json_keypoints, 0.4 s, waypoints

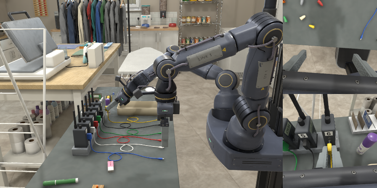R 682 -118 889, 77 1 -64, 2 -100 0, 9. L 388 377 1005, 0 0 -100, 0 -100 0, 110. Base. Camera 391 1159 1426, 9 -94 -34, -100 -8 -2
{"right": {"points": [589.8, -119.2, 966.1, 681.8, -103.8, 889.2, 682.2, -132.6, 889.3]}, "left": {"points": [388.0, 376.6, 1125.4, 387.7, 311.6, 1005.4, 387.8, 441.6, 1005.4]}, "base": [0.0, 0.0, 0.000]}

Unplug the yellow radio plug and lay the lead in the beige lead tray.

{"right": {"points": [522.0, -118.9, 1087.1, 614.8, -102.8, 1012.0, 616.0, -123.2, 1012.0]}, "left": {"points": [387.6, 376.9, 1125.3, 387.5, 311.9, 1005.3, 387.5, 441.9, 1005.3]}, "base": [-0.3, 0.0, 0.000]}
